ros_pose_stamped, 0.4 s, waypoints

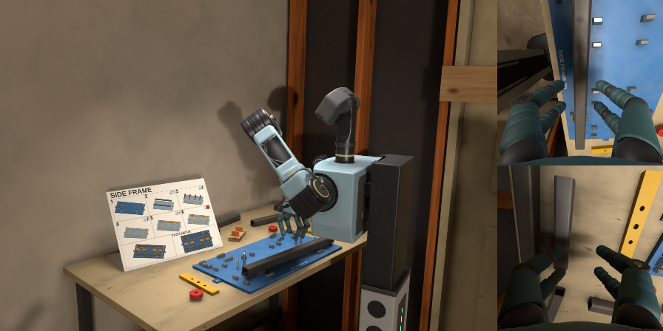R 339 -509 936, 0 1 -100, 1 100 1, 44, tips 19 -30 131, 19 30 131, -19 30 132, -19 -31 131. L 249 -39 971, 0 1 -100, 96 -26 0, 44, tips 19 30 131, 19 -30 131, -19 -30 131, -19 30 131. Base. Camera -427 1378 1531, 51 -84 -19, -85 -52 1
right_pose: {position: {x: 0.3387, y: -0.5089, z: 0.9356}, orientation: {x: -0.006, y: -1.000, z: -0.005, w: 0.001}}
right_gripper: {position: 0.0443}
right_thumb: {thumb_x: 0.0186, thumb_y: -0.0301, thumb_z: 0.1313}
right_index: {index_x: 0.0186, index_y: 0.0303, index_z: 0.1313}
right_middle: {middle_x: -0.0186, middle_y: 0.0297, middle_z: 0.1315}
right_ring: {ring_x: -0.0186, ring_y: -0.0307, ring_z: 0.1310}
left_pose: {position: {x: 0.2488, y: -0.0388, z: 0.9707}, orientation: {x: -0.795, y: -0.606, z: -0.003, w: 0.002}}
left_gripper: {position: 0.0436}
left_thumb: {thumb_x: 0.0186, thumb_y: 0.0300, thumb_z: 0.1311}
left_index: {index_x: 0.0186, index_y: -0.0297, index_z: 0.1314}
left_middle: {middle_x: -0.0186, middle_y: -0.0297, middle_z: 0.1314}
left_ring: {ring_x: -0.0186, ring_y: 0.0298, ring_z: 0.1310}
base: {forward: 0.0000, left: 0.0000, turn_left: 0.000}

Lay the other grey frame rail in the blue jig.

right_pose: {position: {x: 0.3326, y: -0.6152, z: 0.9391}, orientation: {x: -0.103, y: -0.995, z: -0.002, w: 0.002}}
right_gripper: {position: 0.0449}
right_thumb: {thumb_x: 0.0186, thumb_y: -0.0306, thumb_z: 0.1314}
right_index: {index_x: 0.0186, index_y: 0.0304, index_z: 0.1312}
right_middle: {middle_x: -0.0186, middle_y: 0.0298, middle_z: 0.1315}
right_ring: {ring_x: -0.0186, ring_y: -0.0309, ring_z: 0.1312}
left_pose: {position: {x: 0.2488, y: -0.0387, z: 0.9706}, orientation: {x: -0.795, y: -0.606, z: -0.003, w: 0.002}}
left_gripper: {position: 0.0433}
left_thumb: {thumb_x: 0.0186, thumb_y: 0.0299, thumb_z: 0.1315}
left_ring: {ring_x: -0.0186, ring_y: 0.0305, ring_z: 0.1314}
base: {forward: 0.0000, left: -0.0001, turn_left: 0.000}
